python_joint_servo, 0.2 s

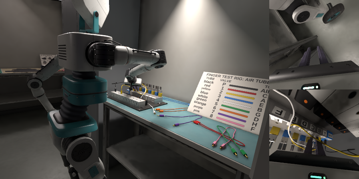R joints 89 2 -113 92 26 -47 90, 536 176 923, 63 51 -58, -63 78 1, 12. L joints -51 17 11 73 113 -27 -31, 63 372 513, 49 -19 -85, -77 36 -52, 30. Torso joints 377. Base. Camera -250 -860 1207, 58 78 -21, 81 -59 5
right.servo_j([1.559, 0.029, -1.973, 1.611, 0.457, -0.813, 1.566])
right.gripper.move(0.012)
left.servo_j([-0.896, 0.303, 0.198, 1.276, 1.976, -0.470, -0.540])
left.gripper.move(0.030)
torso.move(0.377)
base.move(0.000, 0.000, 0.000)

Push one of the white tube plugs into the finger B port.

right.servo_j([1.549, 0.014, -1.988, 1.579, 0.493, -0.793, 1.549])
right.gripper.move(0.000)
left.servo_j([-0.898, 0.308, 0.194, 1.281, 1.973, -0.466, -0.530])
torso.move(0.376)
